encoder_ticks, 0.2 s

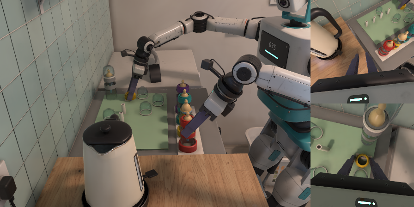R joints 97 35 -110 62 -89 62 35, 677 -307 28, 34 -4 -94, -11 -99 0, 61. L joints 102 70 -88 105 -83 67 1, 541 285 182, 47 -33 -82, -58 -82 0, 26. Torso joints 326. Base. Camera 738 1024 679, -12 -87 -47, -99 16 -4
3151,2448,796,2757,1036,2748,2446,61,3210,2846,1051,3245,1105,2812,2058,26,326,0,0,2048

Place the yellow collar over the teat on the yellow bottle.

3151,2448,796,2757,1036,2749,2446,42,3210,2846,1051,3245,1105,2812,2058,26,326,0,0,2048
